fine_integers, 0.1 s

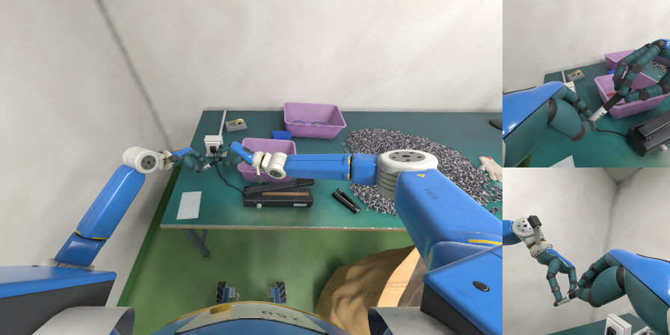R 569 121 296, 2 84 -54, 58 43 69, 4, tips 16 37 123, 21 53 124, 4 59 124. L 571 195 252, 0 -57 -82, -100 0 0, 6, tips 15 -38 123, 20 -58 124, 3 -58 124. Base. Head 0 49. Camera 132 1 754, 66 0 -75, 0 -100 0
56929,12120,29631,-7787,-24164,-13309,353,1564,3732,12348,2081,5283,12429,427,5886,12437,57146,19528,25208,18757,-18702,5911,563,1508,-3760,12252,1953,-5808,12390,335,-5839,12377,0,0,0,10,8501

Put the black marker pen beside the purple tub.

56958,11900,29873,-7785,-24166,-13315,0,1464,5432,11648,2081,4883,12229,498,4656,11844,57144,19481,25241,18741,-18709,5922,0,2021,-6888,10637,1993,-3386,11103,483,-5010,11995,-6,0,-1,12,8501
